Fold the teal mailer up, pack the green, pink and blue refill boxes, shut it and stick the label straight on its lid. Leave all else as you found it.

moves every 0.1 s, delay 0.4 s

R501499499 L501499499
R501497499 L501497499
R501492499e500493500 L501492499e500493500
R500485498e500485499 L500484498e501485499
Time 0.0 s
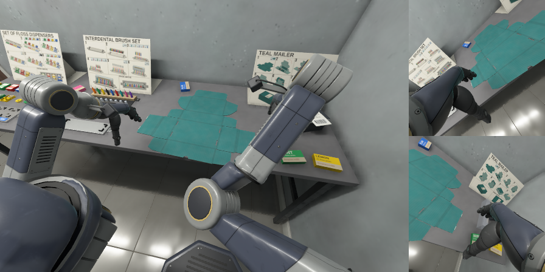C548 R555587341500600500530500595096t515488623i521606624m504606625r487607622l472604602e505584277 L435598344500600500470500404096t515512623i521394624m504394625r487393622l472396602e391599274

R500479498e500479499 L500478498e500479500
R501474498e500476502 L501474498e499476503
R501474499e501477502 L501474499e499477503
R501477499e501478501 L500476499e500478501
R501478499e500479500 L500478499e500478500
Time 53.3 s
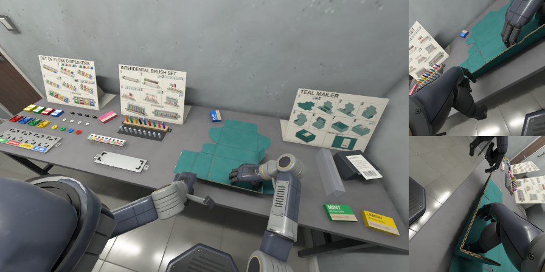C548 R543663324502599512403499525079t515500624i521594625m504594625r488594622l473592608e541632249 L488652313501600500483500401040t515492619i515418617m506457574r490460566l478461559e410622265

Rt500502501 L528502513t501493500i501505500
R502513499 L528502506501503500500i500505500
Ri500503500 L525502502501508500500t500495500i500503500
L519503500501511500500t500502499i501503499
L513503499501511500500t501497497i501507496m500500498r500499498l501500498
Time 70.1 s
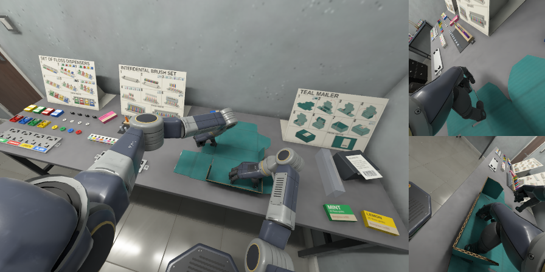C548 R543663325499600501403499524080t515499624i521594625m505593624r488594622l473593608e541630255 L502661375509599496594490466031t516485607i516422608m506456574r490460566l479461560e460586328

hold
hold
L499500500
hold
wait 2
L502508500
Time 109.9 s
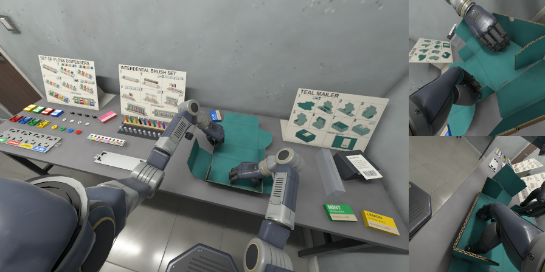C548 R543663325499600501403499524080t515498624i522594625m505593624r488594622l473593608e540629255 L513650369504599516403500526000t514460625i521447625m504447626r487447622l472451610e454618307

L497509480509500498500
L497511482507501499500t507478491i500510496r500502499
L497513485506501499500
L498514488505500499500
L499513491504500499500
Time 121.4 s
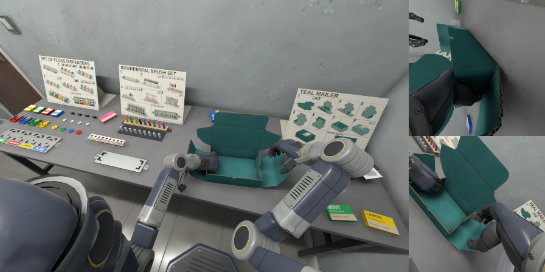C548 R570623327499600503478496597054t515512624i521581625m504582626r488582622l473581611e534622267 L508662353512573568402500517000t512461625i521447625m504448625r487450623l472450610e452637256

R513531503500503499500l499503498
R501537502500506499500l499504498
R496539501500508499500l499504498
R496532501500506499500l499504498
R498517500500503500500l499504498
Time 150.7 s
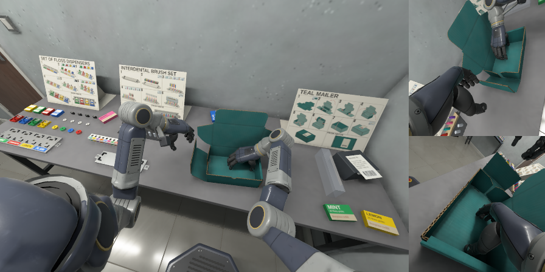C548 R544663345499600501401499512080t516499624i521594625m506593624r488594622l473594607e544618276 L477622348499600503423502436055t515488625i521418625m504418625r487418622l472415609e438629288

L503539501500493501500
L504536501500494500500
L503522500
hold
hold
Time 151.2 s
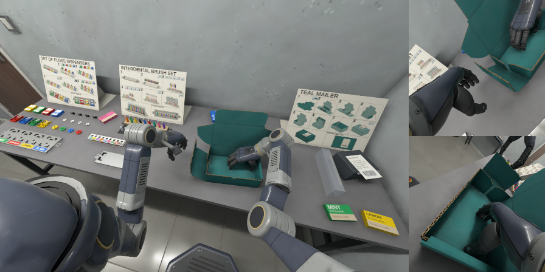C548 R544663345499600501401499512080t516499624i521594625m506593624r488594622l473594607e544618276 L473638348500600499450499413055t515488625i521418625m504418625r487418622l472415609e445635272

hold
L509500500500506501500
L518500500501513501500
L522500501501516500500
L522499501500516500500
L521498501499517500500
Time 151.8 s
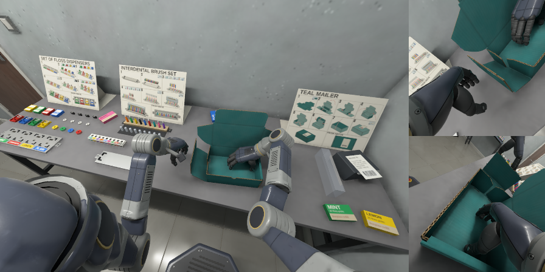C548 R544663345499600501401499512080t516499624i521594625m506593624r488594622l473594607e544618276 L474645348500600500454500411055t515488625i521418625m504418625r487418622l472415609e449636264

L518496502500518500500e489496519
L517495502501518499500
L516495502501518498500
L517495501501518498500i501499500
L516495501502518499500i501498500
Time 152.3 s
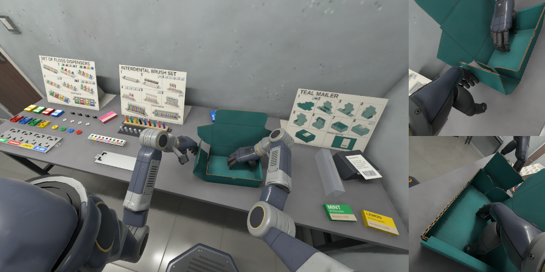C548 R544663345499600501401499512080t516499624i521594625m505593624r488594622l473594607e544618276 L484645348499600500431500428055t515488625i521419625m504418625r487418622l472415609e446635270

L516494501504517499500
L515495501506516498500
L515497501507515497500i501498501
L515498501507515497500
L514500502507514496500
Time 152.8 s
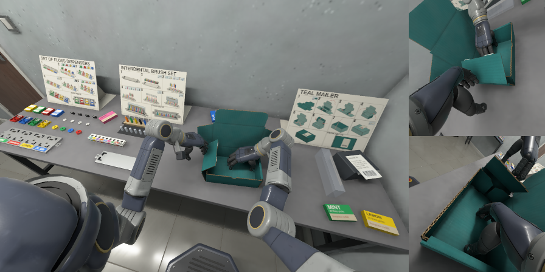C548 R544663345499600501401499512080t516499624i521594625m506593624r488594622l473594607e544618276 L493641349502600503410503456054t515488625i521419625m504418625r487418622l472415609e442632280

L514501503507513495500
L513503503508511494500i500498500
L513504503509510493500
L512506503509508492500i500498499
L511507504509507491500
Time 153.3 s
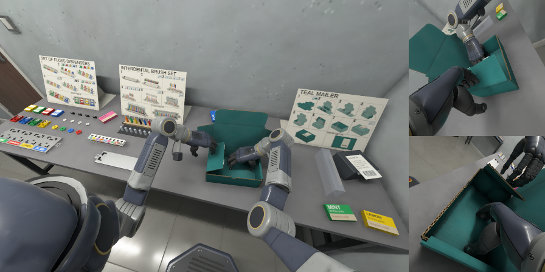C548 R544663345499600501401499512080t516499624i521594625m506593624r488594622l473594607e544618276 L501639350510599514402512485055t515488625i522419626m504418625r487418622l472415609e441631284

L509509504508505490500
L507510504507504490500
L505507502504502493500i499500500
Li499501500
hold
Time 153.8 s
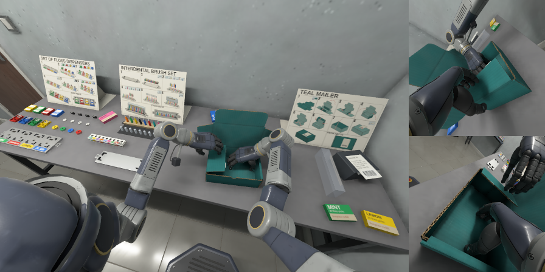C548 R544663345499600501401499512080t516499624i521594625m506593624r488594622l473594607e544618276 L508641352527592527404526506056t515488625i522417625m504418625r487418622l472415609e443633280

hold
L501506502503500506500t500495500i500505501m500505500r500505500l500505500
L501511502505499512500
L502512501506499514500i500505500m500505500r500505500l500505500
L501511501506499514500t500502500i500505500m500505500r500505500l500505500
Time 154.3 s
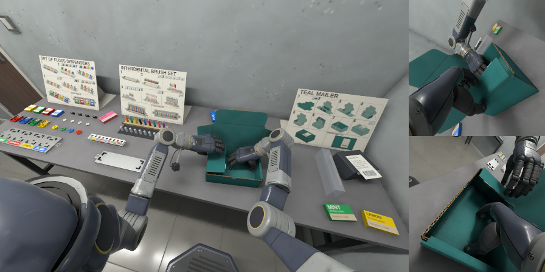C548 R544663345499600501401499512080t516499624i521594625m506593624r488594622l473594607e544618276 L510644353537587532407536511056t515488625i521417625m504418625r487418622l472415609e444634276

L500511501506499513500i500506500m500505500r500505500l500505500
L499510501506499512500i500499500m500505500r500506500l500505500
L499510501506500510500m500505500r500506500l500505500
L499510501505500507500m500505500r500506500l500505500
L498509501505500503500t501493499i500504499m500502499r500502500l500503500
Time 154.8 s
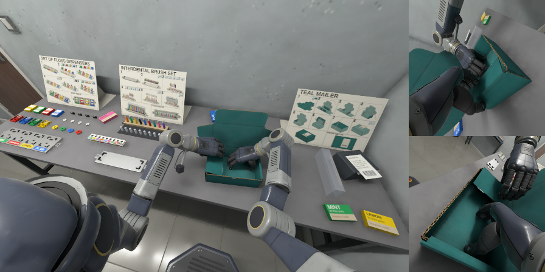C548 R544663345499600501401499512080t516499624i521594625m505593624r488594622l473594607e544618276 L510649354518590541402514512047t515485625i521422626m504425625r487424622l473423609e445634276

L497508502505500501500t501491499i500506499l500501500
L496508502505500500500
L497508502504499500500t500494500i500505500m501503500r500500499l500501500
L497508501504499500500t500496500i500505500r500503500l500503500
L497507501504500500500t500497500m500503500
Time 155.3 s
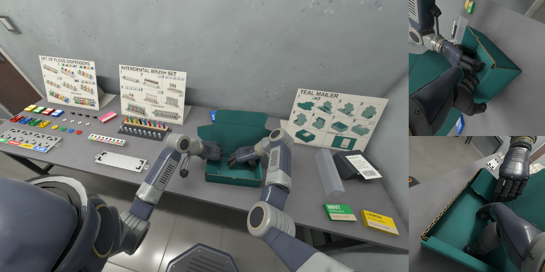C548 R544663345499600501401499512080t516499624i521594625m505593624r488594622l473594607e544618276 L509653354506587549401500513046t515486625i521422625m504430625r487432622l473429609e445634274

L496508501503500500500t500497500i500504500m500503500r500503500
L496508501503500500500t500497500i500504500m500504500l500501500
L497507502502500500500t500496499i500505499
L498506502501500500500t500496499i500505499m500504499
L498506502t500496499i500505499m500504499
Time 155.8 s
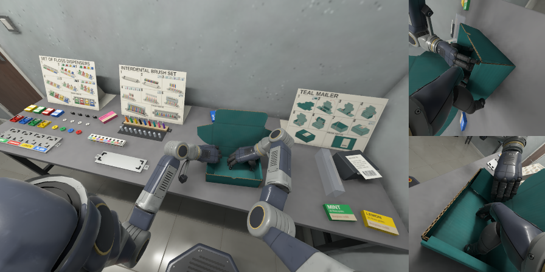C548 R544663345499600501401499512080t516499624i521594625m505593624r488594622l473594607e544618276 L507656355507582557401500512033t515476624i520427625m504431625r487433622l473431609e447636267

L498505501500499501500t500496499i500505499
Lt500493498i500508499m501507499r500503500l500504500
L498504502t500493498i500509499
Lt501493499i501509499m501508499r500504500
Lt501493499i501509499m500508499r500503500l500503500
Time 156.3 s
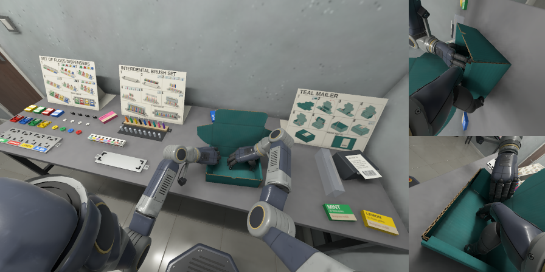C548 R543663345499600501401499512080t516499624i521594625m505593624r488594622l473594607e544618276 L507658355508580560401500513026t516471623i520429625m504432625r487435621l473432609e448636264

Lt501492498i500509498r501503499
Lt501490497i500510498m500509498r501503499l500503500
Lt501489496i499510497m500509497r501503499l500503500
Lt502488496i500511497m501509497
Lt502486495m501509497l500502500
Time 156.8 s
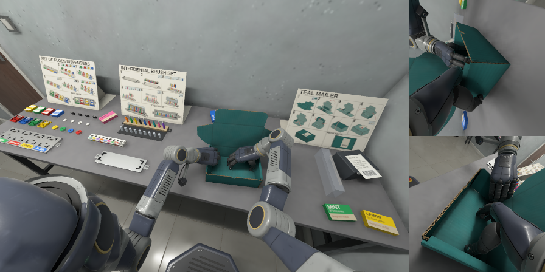C548 R543663345499600501401499512080t516499624i521594625m505593624r488594622l473594607e544618276 L507659355507580560401500512015t516465622i521434625m504436625r487438622l473437609e448636264

Lt502485495i500511497m501510497
Lt502484494i499512497m500510497r500503499l500501500
Lt503483494m500511497l500501500
Lt503482493i499513496m500511496l500502500
Lt504480492i500514495m500512495r500503499
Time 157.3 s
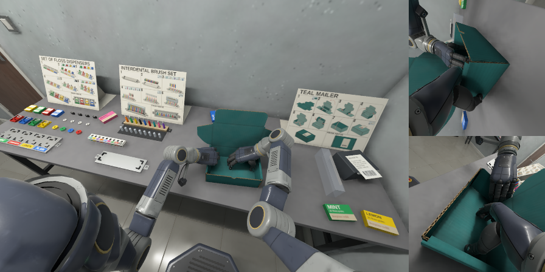C548 R543663345499600501401499512080t516499624i521594625m505593624r488594622l473594607e544618276 L506659355507580560401500512011t515464622i521437625m504438625r488439621l473441609e448636264

Lt504479491i500514495m501513495l500502500
Lt504478490i500515495r500503499
L499502502500500500500t504477490i499515495m501513495r500503499
L500504502501500500500t504476490i499515495r500503499l500502499
L500507501502499499500t505475488i499515494m500513494l501503499
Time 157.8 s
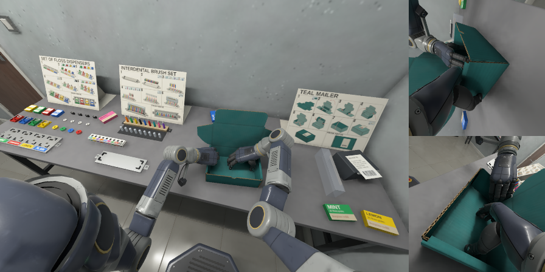C548 R544663345499600501401499512080t516499624i521594625m505593624r488594622l473594607e544618276 L506659355507580560401499512009t515463622i521439625m504439626r488440621l473442609e448636264

L500509501503499499500
R501514498 L500512501504500500500
L500513501504500500500
L500515501502500500500t504476489i499514494r501503499l501502499
L501517501
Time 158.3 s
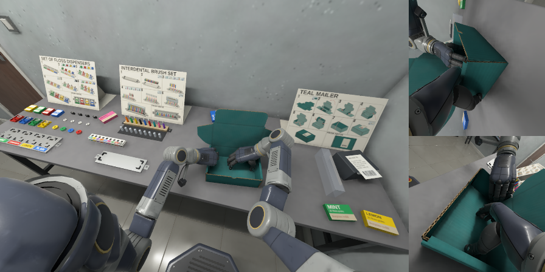C548 R544663345499600501401499512080t516499624i521594625m505593624r488594622l473594607e544618276 L506659355507578562401500512005t515461622i521441625m504441626r487441621l472443609e449636262

L501518501501501500500
hold
hold
L501519502t505479491i499512495m501510496l501501500
L500520502t504484494i499509497m501509497r500501500
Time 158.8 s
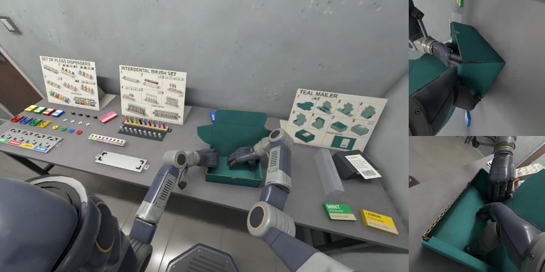C548 R544663346499600502401499512080t515499624i521594625m505593624r488594622l473594607e544618277 L506660356507575566401499511003t514461621i521443624m504442625r488441621l472442609e450637260

L500521501t503488496i499507498m501508497
L500522502t503491498i500505499m500507498
L500523502t503493498i500504499m500506498
Lt503493498i500503499m500505498
L499520502t503494498
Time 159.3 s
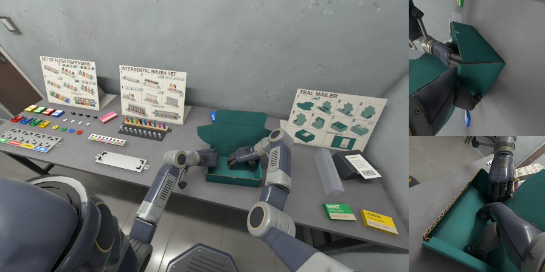C548 R544663346499600502401499512080t515499624i521594625m505593624r488594622l473594607e544618277 L506660356507575565401499511004t513461621i521443624m504442625r488441621l472442609e450637260

Li500502499
Lt503495499
Lm501504499
L499518502t502496499i500501500m500503499
L499513502t501499500m500501500
L499506502t500501500i500499500m500499500r500499500l500499500
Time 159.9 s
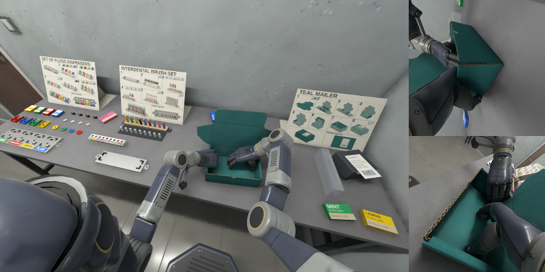C548 R543663346499600502401499512080t515499624i521595625m505594624r488594622l473594607e544618277 L506661356506576564401499511006t513464622i521443624m504443625r488442621l472443609e450637261

L499499502t500502500i500498500m500498500r500497500l500497500
L499491502503501499500t500503500i500497500m500497500r500496500l500496500
L500477500499501499500t500504500i500496500m500496499r500495500l500495500
L501465498494501499500t501513501i500486501m500483500r500487500l498484500
L500462497491500500500t501514501i500485501m500485499r500486501l500484500e485495534
Re498500499 L499462497489498501500t502511501i500489501l500487500e484492539
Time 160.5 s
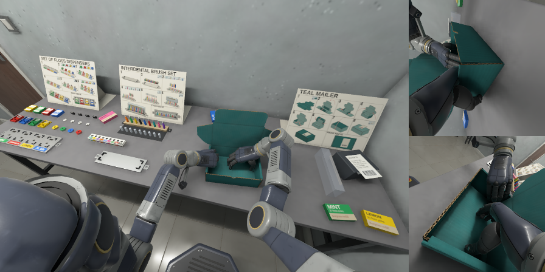C548 R543663345499600501401499512080t516499624i521594625m505593624r488594622l473594607e544618276 L506661355506577564401498511009t513465623i521441624m504441626r488441621l473442609e450637260

L496464497487495501500t501506501i500496500
L494467497486492500500
L493470497486490500500
L493473497488490501500
L495484499493493501500
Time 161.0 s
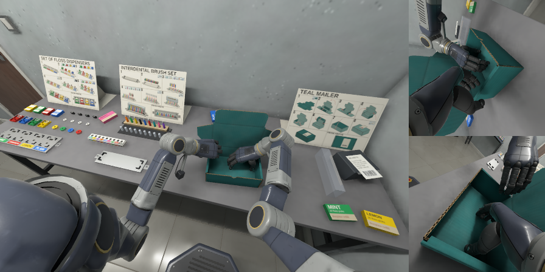C548 R544663345499600501401499512080t516499624i521594625m505593624r488594622l473594607e544617276 L505643353506584554401500511039t514479624i521425625m504425625r488425622l472424609e444634273

hold
L500501500499500500500
hold
hold
hold
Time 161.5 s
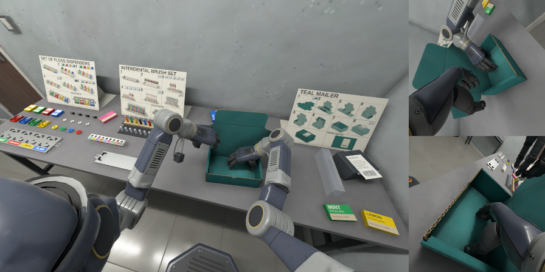C548 R544663345499600501401499512080t516499624i521594625m505593624r488594622l473594607e543617276 L501629351498594535400500495043t514482625i521425625m504424625r488424622l472422609e442629289

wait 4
L499475500498492496500t501507500i500492500m500493500r499493500l501493500
L498450500496484492500t501516500i500484500m500485500r500485500l501486499
L497445500495480490500i500485500m500485500r500485500l500487498
L497452499495478488500
L497467499494475487500l500497499
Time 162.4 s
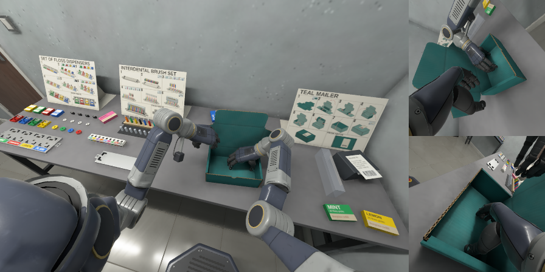C548 R544663345499600501401499512080t516499624i521594625m505593624r488594622l473594607e543617276 L501628350498594533400500493043t514482625i521425625m504424625r488424622l472422609e441629289

L496482499494474487500i500499500
L496493499494474487500t500501500
L496499499494474487500
L496504499494474487500
L496507499493474487500
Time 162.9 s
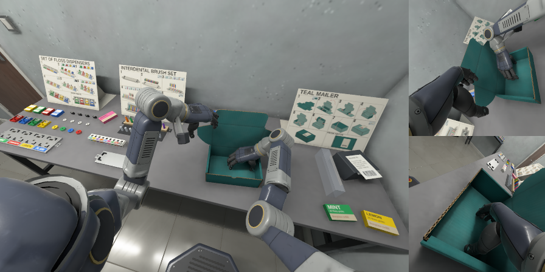C548 R544663345499600501401499512080t516499624i521594625m505593624r488594622l473594607e543617276 L499603350507596525414519452074t515498625i521409625m504408625r488408622l473409608e443623300

L496508502493474487500
L497509506493474487500
L499509516491477488500
L501508527490483490500
L503506537490491493500e500489523
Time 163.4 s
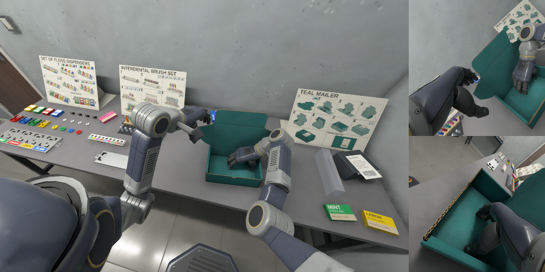C548 R544663345499600501401499512080t516499624i521594625m505593624r488594622l473594607e543617276 L497604349520596520454527415076t515499625i521408625m504408625r488408622l472406607e447628292

L505505543491497496500e498483531
L506504545491500498500
L507503544491501497500
L506504543492501497500
L506507540492501497500
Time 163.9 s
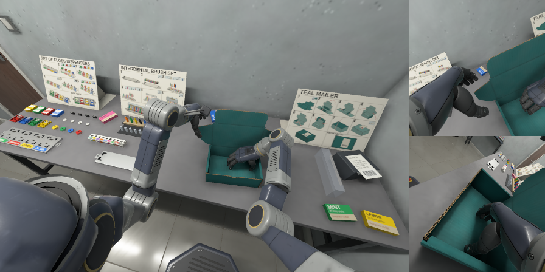C548 R544663345499600501401499512080t516499624i521594625m505593624r488594622l473594607e543617276 L498607362532594511488516402076t515499625i521408625m504408625r488408622l472406607e450628293

L504519527493500498500
L502531512495500498500
L501538502496500498500
L500539499496500498500
L500539498496500499500
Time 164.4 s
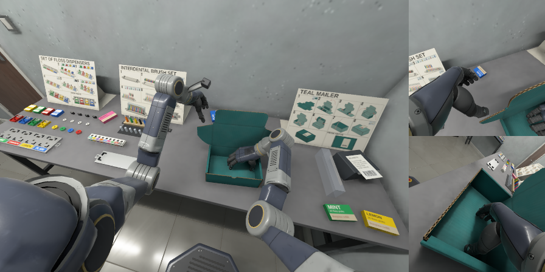C548 R544663345499600501401499512080t516499624i522594625m506593624r488594622l473594607e543617276 L501612384537593493487498401076t515499625i521408625m504408625r488408622l472406607e451616310

L501537499496500499500
L501523499
L501507500499500500500
L500501500
hold
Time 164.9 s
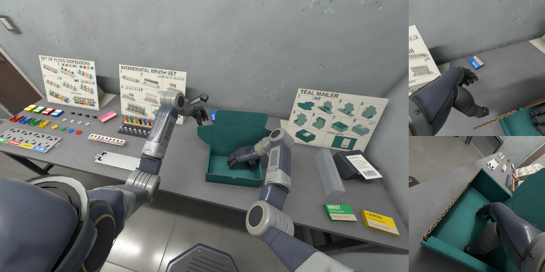C548 R544663345499600501401499512080t516499624i521594625m506593624r488594622l473594607e543617276 L501631384540591486487491401076t515499625i521408625m504408625r488408622l472406607e452621304

hold
hold
L497499487t500496500i500504500m500505500r500504500l500504502
L494498473
L497497468501499499500i500504500m500505500r500504500
L504496469502500497500t499497500i500505500m500505500r500504500l500506501
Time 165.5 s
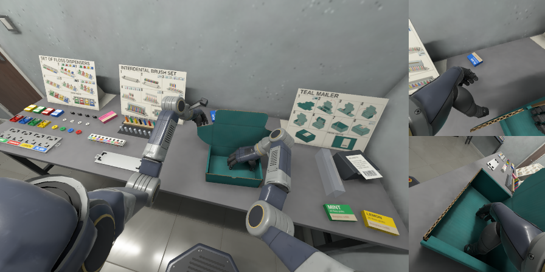C548 R544663345499600501401499512080t516499624i521594625m506593624r488594622l473594607e543617276 L501635384541590485487489401076t515499625i521408625m504408625r488408622l472406607e452622302

L511494473502500495500t500498500m500505500r500504500
L516490477503500494500t501498500i500505500m500505500r500504500l500505500
L519485482504500493500t502498500i500505500m500505500r500505500l500503500
L520482487504500492500t503498500i500505500m500505500r500505500l500504500
L518483493502500492500t504497500i500505500m500505500r500505500l500504500
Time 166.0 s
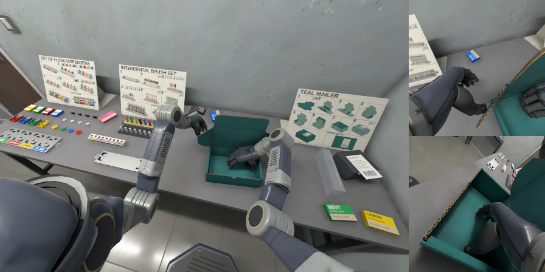C548 R544663345499600501401499512080t516499624i522594625m506593624r488594622l473594607e543617276 L500633370543589488488492401059t513489625i521414625m504415625r488413622l472413610e451629292

L514486496500500493500t504497500i500505500m500505500r500505500l500504500
L510490498499500493500t504496500i500505500m500505500r500505500l500504500
L508493500499500493500t503496500i500505500m500505500r499505500l500504500
L508496500499500494500t503496500i500505500m500505500r499506500l500504500
L508499500499500495500t503496500i500505500m500505500r500506500l500504500
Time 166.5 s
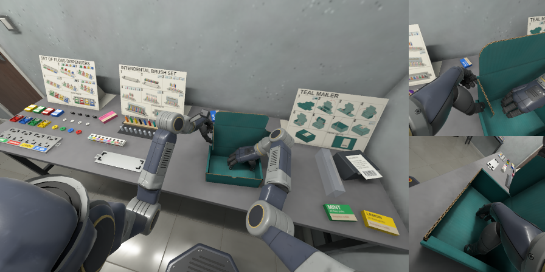C548 R544663345499600501401499512080t516498624i521594625m506593624r488594622l473594607e544617276 L510625363555583493487500401047t512484624i521422626m504422625r488421622l472420610e453632285

L508500501499500496500t503496500i500505500m500505500r500506500l500504500
L507500502499500496500t503501500i500506500m500505500r500506500l500504500
L506500502i500506500m500499500r500506500l500505500
L506500502500499499500i500506500r500506500l500505500
L506500502t502497500i500501500m500501500r500505499l500508500
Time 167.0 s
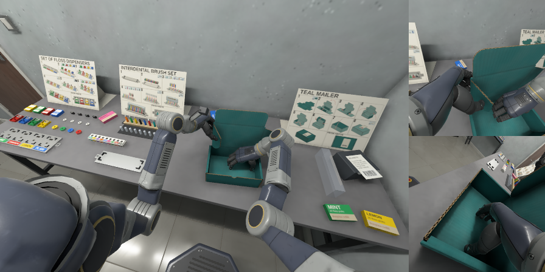C548 R544663345499600501401499512080t516498624i521594625m506593624r488594622l473594607e544617276 L514622363564576491487500401034t513479624i521430626m504431625r487430622l472427610e453632285

L505501502t503489499i500503499m500504500
L505501502t503483497i500506497m501506498r500503499
L505500502t503483496i500507497m501505498
L504500502t502488497i500507498m500505499l500502500
L503500503t500497500i500505500m500502501r501503499
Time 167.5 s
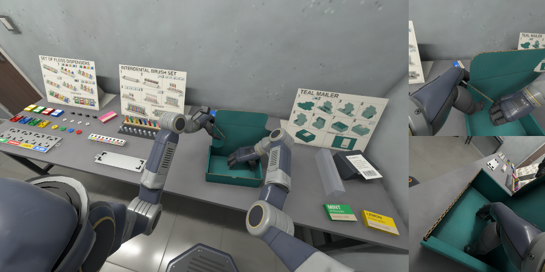C548 R544663345499600501401499512080t516499624i521594625m506593624r488594622l473594607e544617276 L517621363566574491488500401032t513480624i521436626m504432625r487437622l472435610e454632285

L503500503t500503501i500502500r501500500l500502500
L503500503t500502501i500502500m500501500l501503500e497498504
L503501503t500499500i500502500m500502500
L502501503t501496500
Lr499500500l500502500
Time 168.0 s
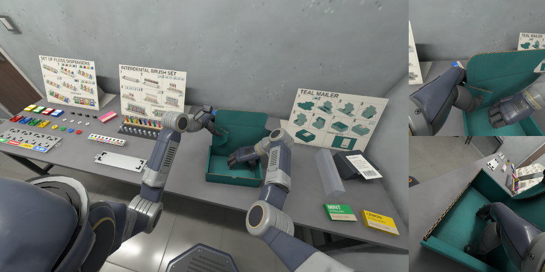C548 R544663345499600501401499512080t516499624i521594625m506593624r488594622l473594607e543617276 L518621365566574491488500401013t515468622i521441624m504438624r488440621l472439610e454631286

L501501501t501495500i500502500m500501500
Li500503500m500502500l500502500
Ll500502500
Lt501497499i500504499m500502500l500502500
Lt500499500i500501500m500501500l500501500
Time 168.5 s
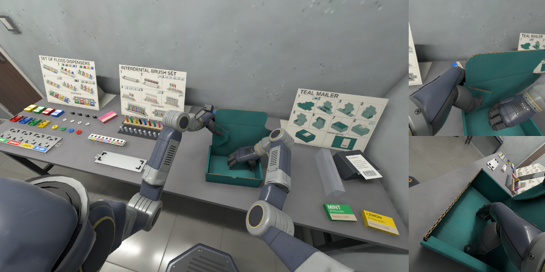C548 R544663345499600501401499512080t516499624i521594625m506593624r488594622l473594607e544617276 L519621366566574491488500401013t514469623i521443624m504440625r488439621l473442610e454631288

Lt500501500i500499500m500499500l500499500
Lt500502500i500497500m500497500r500498500l500496500
Lt500503500i500496500m500495500r500496500l500495500
Lt500504500i500495500m500494500r500495500l500494500
Lt500509500i500488500m500489500r500490500l500489500
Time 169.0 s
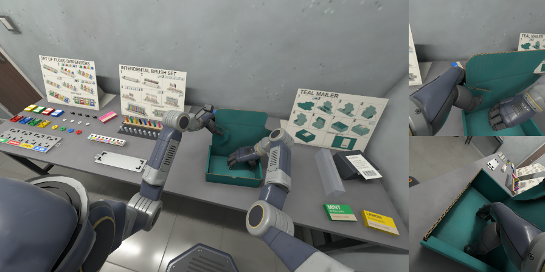C548 R544663345499600501401499512080t516499624i521594625m506593624r488594622l473594607e543617276 L519622366566574492488500401010t515468624i521444625m504442625r487439621l473444610e453631288

Lt501512500i500487500m500489500r500490500l499485500
Lt501512500l500488500
Lt502508500l500493499
Lt502505501m500499501
L500497500t502502501l500499500
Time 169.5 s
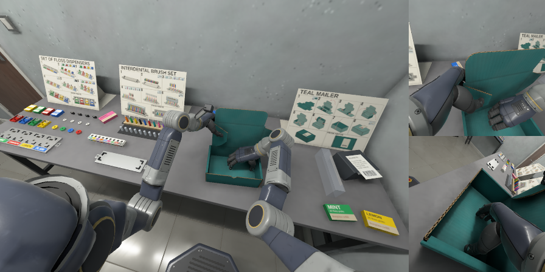C548 R544663345499600501401499512080t516499624i521594625m506593624r488594622l473594607e543617276 L519622366566574491488500401028t514476624i521434625m504432624r487431621l472434610e453631288

L499491501t501499500
L495480502t501497500
L491469502t501495500
L488461502t500495500
L487457502t500495500
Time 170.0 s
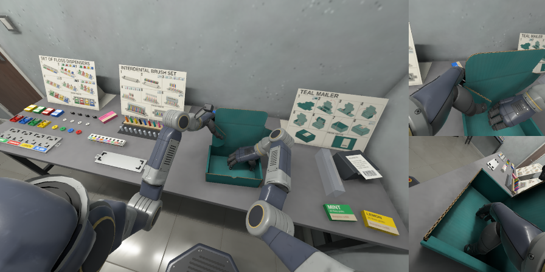C548 R544663345499600501401499512080t516499624i521594625m506593624r488594622l473594607e543617276 L519621366566574491488500401047t515488625i521427625m504427625r487426621l472424609e453630288

L483458502t499496500
L478459503
L482470503
hold
L500499501
